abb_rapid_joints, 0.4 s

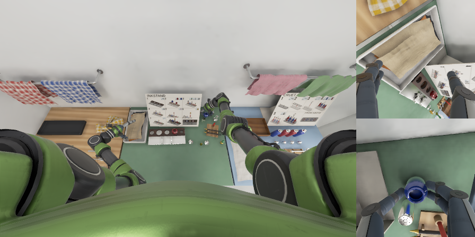R joints 10 35 31 40 -78 66, 617 -248 33, 0 0 -100, 1 -100 0, 40, tips 0 -29 145, 12 28 147, -12 28 147. L joints 51 -7 93 74 -87 83, 435 369 127, 47 -31 -83, 64 -53 56, 126, tips 0 75 145, 12 -74 147, -12 -74 147. Torso joints 773. Base. Head 0 63. Camera 97 0 959, 46 0 -89, 0 -100 0
T_ROB_R: MoveAbsJ [10.4,35.3,30.6,40.3,-78.3,66.2], vmax, fine, tool0;
T_ROB_R: g_MoveTo 40.2;
T_ROB_R: Set_thumb [0.0,-29.4,145.5];
T_ROB_R: Set_index [11.5,28.1,146.8];
T_ROB_R: Set_middle [-11.5,27.8,146.9];
T_ROB_L: MoveAbsJ [51.5,-7.5,92.8,74.4,-87.4,83.1], vmax, fine, tool0;
T_ROB_L: g_MoveTo 126.1;
T_ROB_L: Set_thumb [0.0,75.4,145.5];
T_ROB_L: Set_index [11.5,-74.3,146.5];
T_ROB_L: Set_middle [-11.5,-74.2,146.6];
Set_torso [773.4];
Set_base [0.0,0.0,0.0];
Set_head [0.1,62.7];

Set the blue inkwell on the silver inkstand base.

T_ROB_R: MoveAbsJ [10.5,34.1,34.0,40.0,-80.1,67.6], vmax, fine, tool0;
T_ROB_R: g_MoveTo 24.3;
T_ROB_R: Set_thumb [0.0,-21.7,143.5];
T_ROB_R: Set_index [11.5,22.1,145.8];
T_ROB_R: Set_middle [-11.5,21.8,145.9];
T_ROB_L: Set_thumb [0.0,75.2,145.0];
T_ROB_L: Set_index [11.5,-73.5,146.4];
T_ROB_L: Set_middle [-11.5,-74.1,146.7];
Set_base [-0.2,-0.1,0.0];
